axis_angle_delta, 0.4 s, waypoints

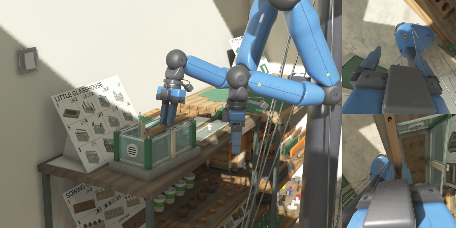R 449 88 175, 13 22 -97, 86 -51 -1, 19. L 212 251 155, 0 0 -100, 0 -100 0, 94. Base. Camera 301 1917 734, 7 -96 -28, -100 -7 1

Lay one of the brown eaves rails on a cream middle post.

right position: 0.0 0.0 -0.9; gripper: 0.1
left position: 0.0 0.0 0.0
base: 0.0 0.0 0.0
